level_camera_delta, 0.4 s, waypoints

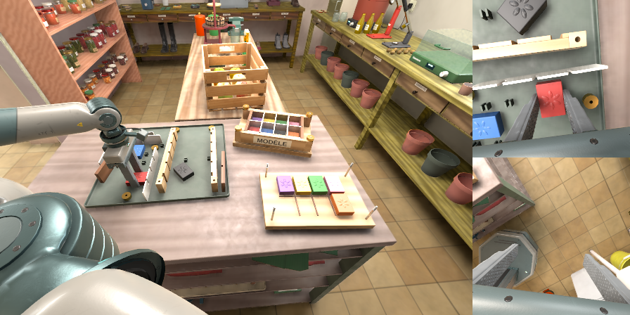R 527 390 18, 0 100 0, 83 0 -56, 128. L -346 562 465, 0 100 -1, 8 -1 -100, 46. Base. Head 34 45. Camera 1421, 0 70 71, 100 0 0

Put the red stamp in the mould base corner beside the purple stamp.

R500500500500500500500 L501460500500500500496 B500500500
